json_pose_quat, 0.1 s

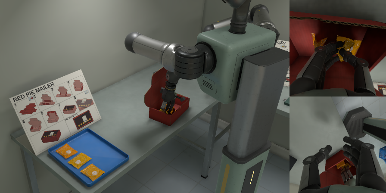R 419 -257 133, -13 10 -99, -97 21 15, 30, tips 0 -25 145, 23 23 147, 0 23 146, -23 23 147. L 425 28 37, 11 5 -99, -37 93 0, 0, tips 0 13 143, 23 5 144, 0 -5 148, -23 2 144. Base. Camera -718 1028 1051, 69 -51 -52, -58 -81 2
{"right": {"position": [0.419, -0.257, 0.133], "rotation": [0.019, 0.623, -0.777, -0.081], "gripper": 0.030, "thumb": [0.000, -0.025, 0.145], "index": [0.023, 0.023, 0.147], "middle": [0.000, 0.023, 0.146], "ring": [-0.023, 0.023, 0.147]}, "left": {"position": [0.425, 0.028, 0.037], "rotation": [0.060, -0.187, 0.980, 0.014], "gripper": 0.000, "thumb": [0.000, 0.013, 0.143], "index": [0.023, 0.005, 0.144], "middle": [0.000, -0.005, 0.148], "ring": [-0.023, 0.002, 0.144]}, "base": [0.000, 0.000, 0.000]}

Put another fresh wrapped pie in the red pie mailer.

{"right": {"rotation": [0.020, 0.623, -0.778, -0.081], "thumb": [0.000, -0.026, 0.145], "middle": [0.000, 0.023, 0.147], "ring": [-0.023, 0.022, 0.146]}, "left": {"thumb": [0.000, 0.014, 0.143], "index": [0.023, -0.005, 0.146], "middle": [0.000, -0.007, 0.146], "ring": [-0.023, -0.007, 0.146]}}
